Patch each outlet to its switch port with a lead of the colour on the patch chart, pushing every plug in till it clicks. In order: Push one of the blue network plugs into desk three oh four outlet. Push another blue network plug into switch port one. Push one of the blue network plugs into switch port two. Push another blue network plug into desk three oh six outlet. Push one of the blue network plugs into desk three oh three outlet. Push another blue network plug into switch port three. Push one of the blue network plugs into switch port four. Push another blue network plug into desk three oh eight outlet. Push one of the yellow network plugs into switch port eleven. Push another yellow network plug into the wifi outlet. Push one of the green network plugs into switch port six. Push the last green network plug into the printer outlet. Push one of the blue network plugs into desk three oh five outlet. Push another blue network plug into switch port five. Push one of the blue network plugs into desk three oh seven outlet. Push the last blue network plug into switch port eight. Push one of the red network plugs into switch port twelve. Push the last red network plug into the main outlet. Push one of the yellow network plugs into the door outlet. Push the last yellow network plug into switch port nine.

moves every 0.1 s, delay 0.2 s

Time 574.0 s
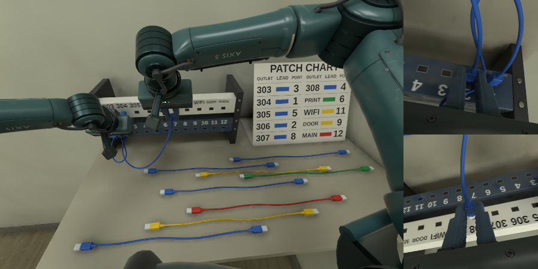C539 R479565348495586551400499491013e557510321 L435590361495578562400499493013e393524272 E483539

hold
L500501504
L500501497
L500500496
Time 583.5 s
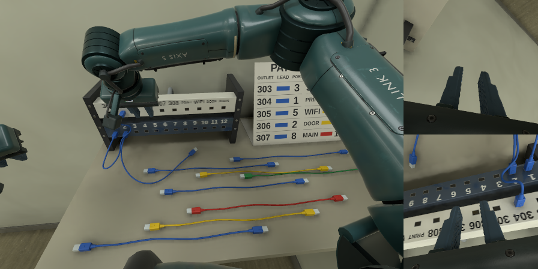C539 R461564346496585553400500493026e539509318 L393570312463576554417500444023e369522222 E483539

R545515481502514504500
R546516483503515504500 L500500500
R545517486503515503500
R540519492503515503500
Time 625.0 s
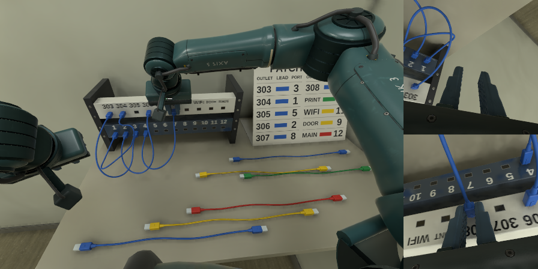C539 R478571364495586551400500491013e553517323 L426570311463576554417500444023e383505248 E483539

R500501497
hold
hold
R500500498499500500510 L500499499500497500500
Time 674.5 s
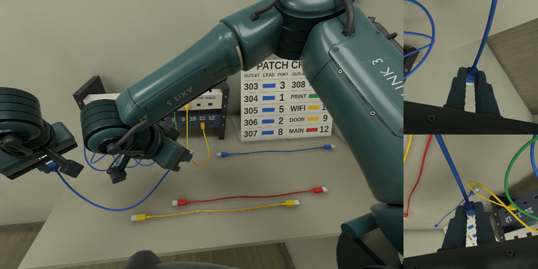C539 R486577325539577550421500562013e531505314 L410576317460584535434500425013e381510246 E483539

R463490522500481500500 L492490527500519500500
R462491522499480500500 L493490527501519500500
R462491522500480501500 L493491527501519500500
R462490522500481501500 L493491527500520500500
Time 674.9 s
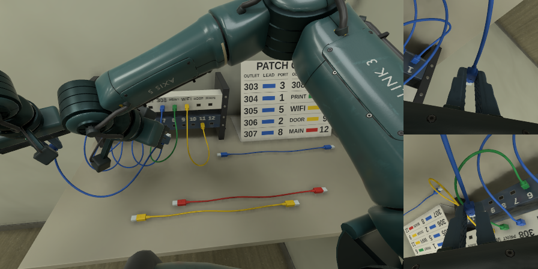C539 R471572334524577559407500538013e528506313 L407571328471584545416500446013e379511244 E483539

R462490523500481500500e493510502 L493490527500520499500
R463491522500481500500 L493491526500519499500
R466496521500482500500 L493491524501518500500
R471503518500484501500 L495492521501515500500
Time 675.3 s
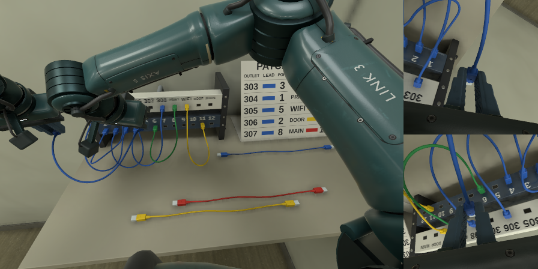C539 R455568344507578563401500511013e524509313 L404567340485584551404501471013e378514245 E483539

R479516514500489501500 L497494515500510500500
R488529510500494500500 L498498508500506500500
R497536508 L499499503
R504537507
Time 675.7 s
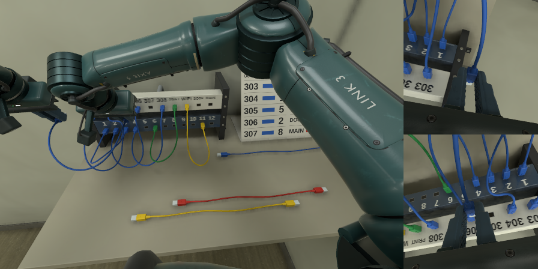C539 R445571351494578563400499492013e521515314 L402564347495584554401501489013e378516247 E483539

R511531508
R516524511
R515517514
R511515514
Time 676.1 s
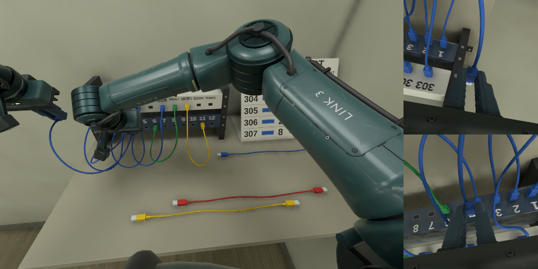C539 R447585354494577563400499491013e523521317 L401564348496584554400501491013e378516247 E483539

R505511512
R501508509
R500504505
R500501502
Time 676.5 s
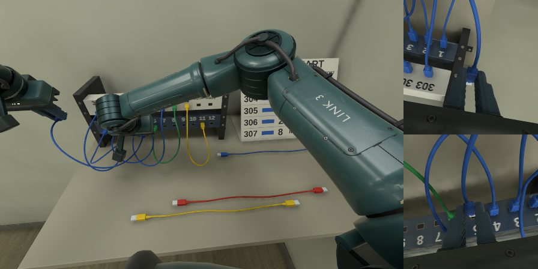C539 R451590360494578563400499491013e525524319 L401564347496584554400501491013e378516247 E483539

hold
hold
R499499505500499500500
R499499510501499500500
R499500511
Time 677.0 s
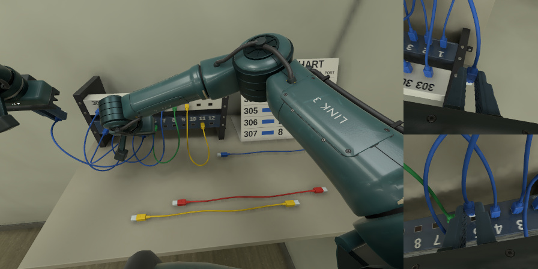C539 R450591361494577563400500490013e524524319 L401564348496584554400501491013e378516247 E483539

R499500509
R499500507
R499500508
R499500509
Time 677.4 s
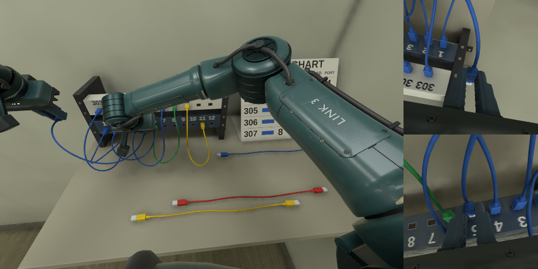C539 R450591365493577563400500490013e524525319 L401564347495584554400501491013e378516247 E483539

R499500511
R499500512
R498501514
R498501514
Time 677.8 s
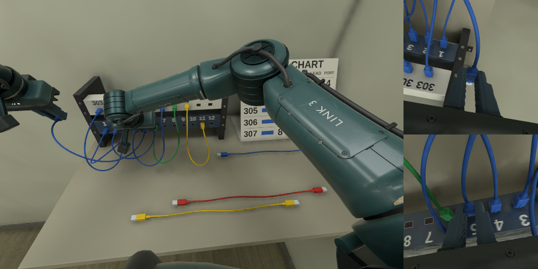C539 R450591368494578563400500490013e523526320 L401564348495584554400501491013e378516248 E483539

R499501510
R500500503
R500500498
R500500497
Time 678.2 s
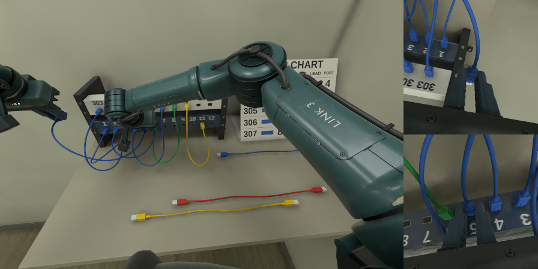C539 R450591368494578563400500490013e523526320 L401564348495584554400501491013e378516247 E483539

R500500497
hold
hold
R500500497499500500510
hold
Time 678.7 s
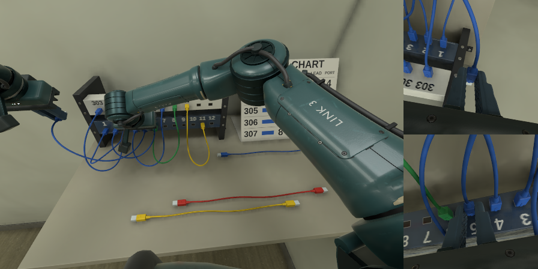C539 R450591368493577564400500490013e524526319 L401564347496584554400501491013e378516247 E483539

hold
hold
R500500500
R501496497
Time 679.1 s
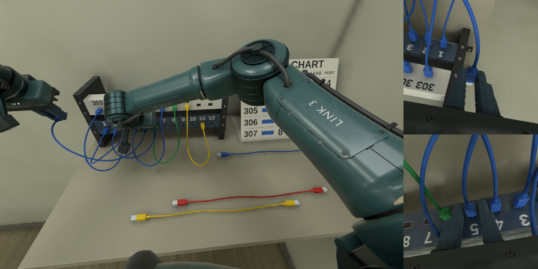C539 R450591367493577563400499490023e524526319 L401564347496584554400501491013e378516247 E483539

R501491492
R502482485500501500500
R503475479500502500500 L501500500
R504466474500504500500 L507500501
R505461473500507500500 L516501502e507493508
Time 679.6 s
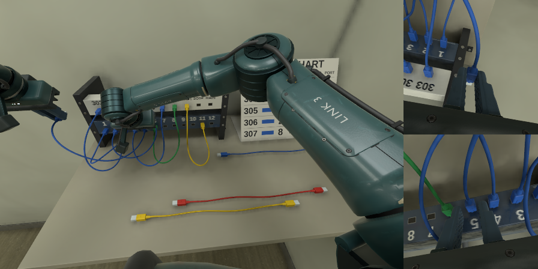C539 R450586363494577563400499491023e525521318 L401564347496584554400501491013e378516247 E483539

R510461472500510500500 L530503504
R517466472500511499500 L541503507
R529479473500511499500 L548504508
R539492474500511500500 L551504508
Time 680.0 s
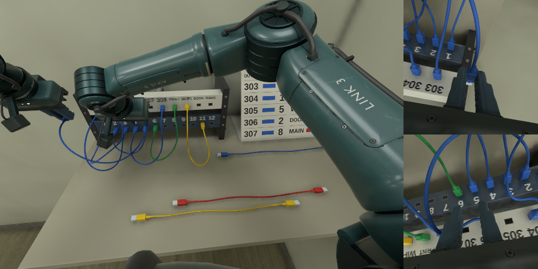C539 R454570351500577564400499501023e527510315 L410565349496584554400501491013e382513252 E483539

R546501474500512500500 L550505509
R549505474500512500500 L546505510e527492526
R550507474499512499500 L534507514
R551507474499512499500e527490499 L522508517
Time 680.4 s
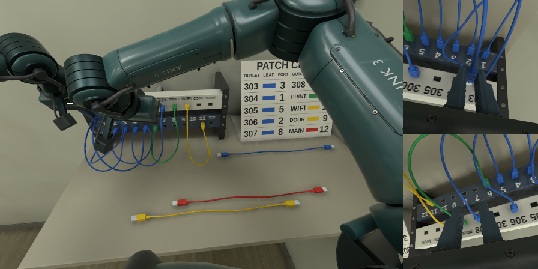C539 R470567340510577563401499517023e537505315 L431567352495584554400501491013e392510263 E483539

R549506475499511500500 L510508515
R545506477500510500500 L502505511
R535505481499508499500 L499502506
R523503488499506499500
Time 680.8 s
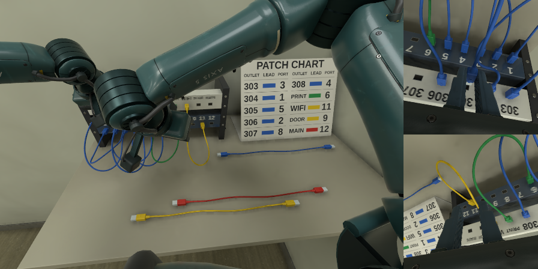C539 R490569329520577561405499532023e548501315 L439570358496584554400501491013e398511269 E483539

R511502494
L500500500500500501500
hold
hold
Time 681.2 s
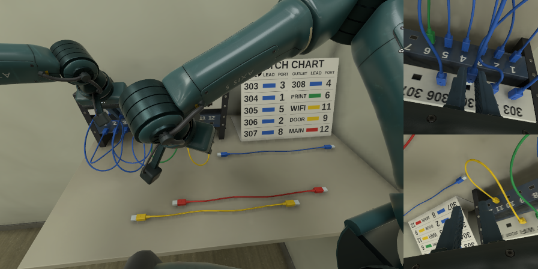C539 R498570325524577559407500538023e551501315 L439570360496584554400501491013e398511270 E483539

L499500504
L499499509
L499499510
L500500508
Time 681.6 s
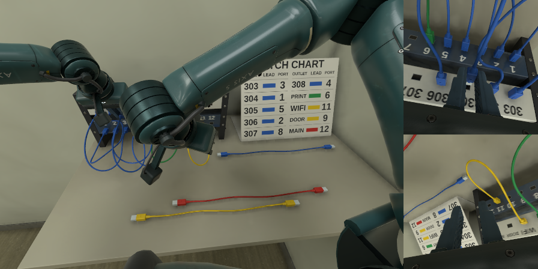C539 R498570325524577559408500538023e551501315 L438570361495584554400500491013e399512271 E483539

L500500507
L499500508
L499500509
L499500511
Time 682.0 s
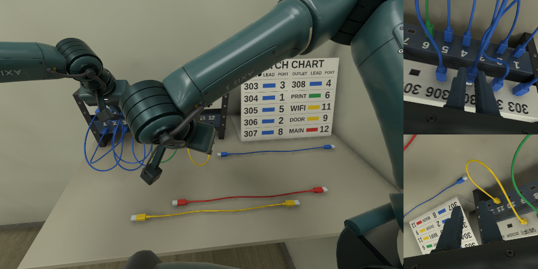C539 R498570325524577559408500538023e551501315 L438570364495584554400500491013e401513272 E483539

L499500512
L498500514
L499500513
L499500509
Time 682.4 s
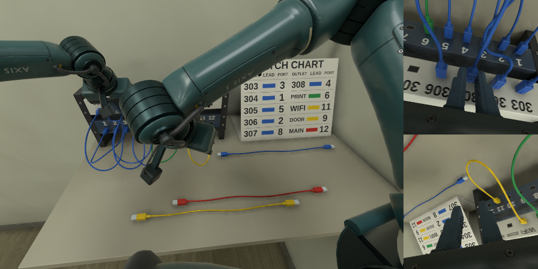C539 R498570325524577559408500538023e551501315 L438570367495585553400500491013e403514275 E483539

L499500504
L500500498
L500500497
hold
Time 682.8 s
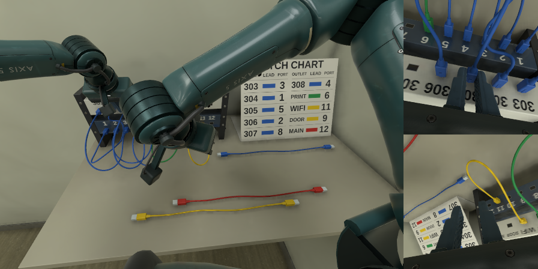C539 R498570325524577559408500538023e551501315 L438570367495585553400500491013e402514274 E483539

hold
R502498505501503500500 L500500498500500500510
R505497513501506500500 L500499497
R508494523502510499500 L501496494
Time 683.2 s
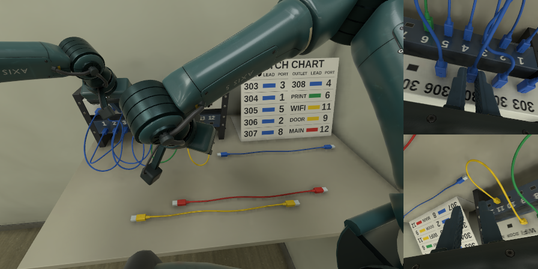C539 R498570325525577559408500538023e551501315 L438570366495584554400500491013e401514273 E483539

R511493532503513499500 L501491492
R512492538503516498500 L501486487499498500500
R513491540503517498500 L500483483499496500500
R512490539503517498500 L499486481499491500500
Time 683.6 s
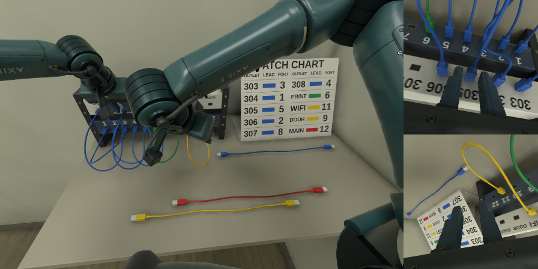C539 R502568336535575556415500552023e553502316 L438568364495584554400500490023e400511271 E483539

R512491536503515498500 L496492482499486500500
R509493528502511498500 L495497484498483500500e506486496
R506496519502507499500 L494499485498482500500
R502498509502504500500 L494500485498481500500
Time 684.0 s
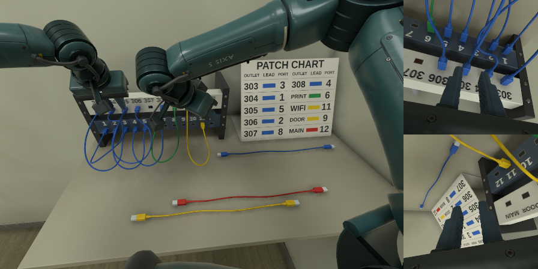C539 R507564351549572549429500571023e551504317 L437563356487585552403500476023e400506268 E483539

L494500485499480500500
R500499500500500500500 L494501485499480500500
L494500486499480499500
L494500486498480499500
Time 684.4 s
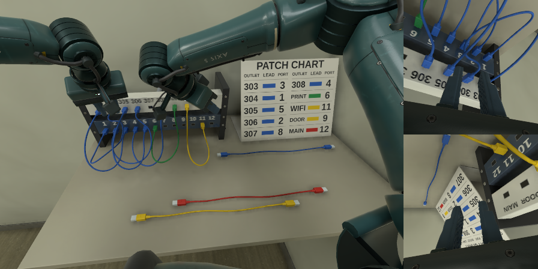C539 R508564355552571547433500574023e550504317 L435563350474586545413500450023e403502268 E483539

L494500485498481499500
L494500485499481499500
L494500485499480499500
L494501486499480499500
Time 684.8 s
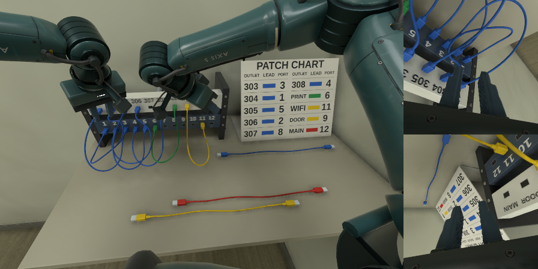C539 R508563355552571547433500574023e550504317 L432563344465587534431500428023e405501268 E483539

L494501486499481499500e506495500
L494500485499481499500
L494500485499481499500
L494500486499481499500
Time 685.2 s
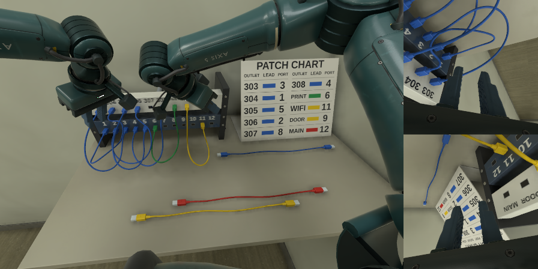C539 R508563355552571547433500574023e551504317 L430563338458588522454500411023e408499268 E483539

L495500487500482499500
L496500490500487499500
L497500493500492499500
L499500497500496500500
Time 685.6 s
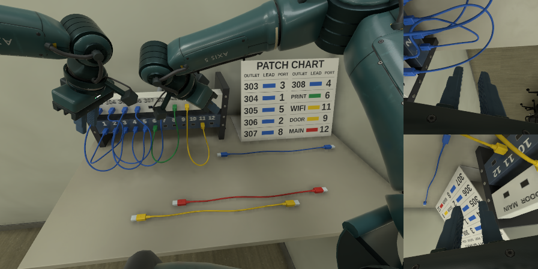C539 R508563355552571547433500574023e551504317 L428563332456589510479500402023e408498268 E483539

hold
hold
hold
B500500499
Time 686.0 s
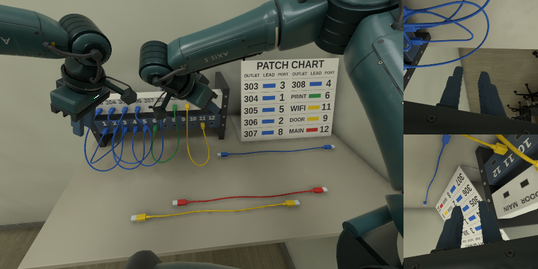C539 R508563355552571547433500574023e550504317 L427563331455589508484500401023e408498268 E483539

B500497492
B500493479
B500487463
B500482449
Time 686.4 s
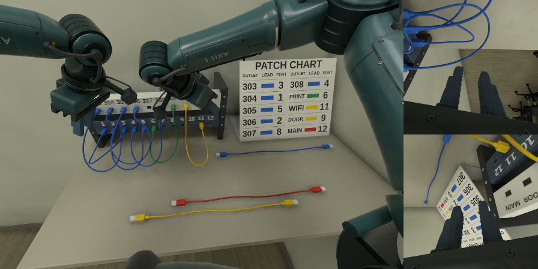C539 R508563355552571547433500574023e551504317 L427564331456589508484500401023e409498268 E483539

B500479437
B500476429
B500475425
L500500500 B499474425
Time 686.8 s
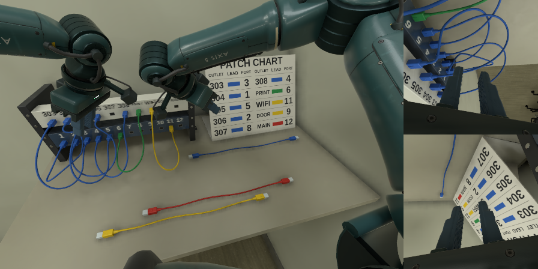C539 R508563355552571547433500574023e551504317 L427563331455589508483500401023e408498268 E483539

R500500500 B499476428
B499478435
B500481444
B500485456
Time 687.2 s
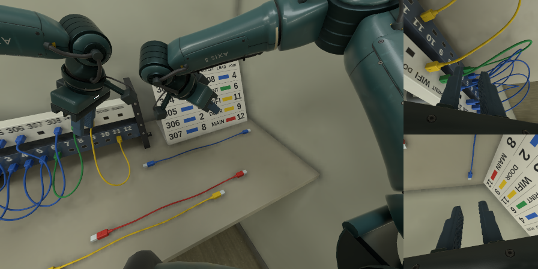C539 R508563355552571547433500574023e550504317 L427563331455589508484500401023e408498268 E483539

B500490471
B500496487
L498500499500500499500
hold
